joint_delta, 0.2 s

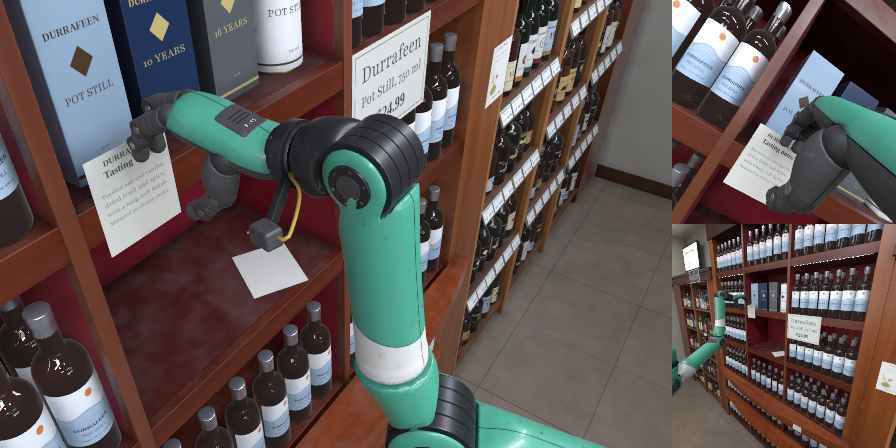R joints -69 100 73 -23 -95 3, 412 643 1795, 46 47 -75, 52 53 66, 65, tips 21 15 153, 30 101 154, 5 101 154. Camera -176 553 2168, 78 -13 -62, -17 -99 -1

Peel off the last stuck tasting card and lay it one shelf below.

R500561413502532512500t500500499i500500500m500500500
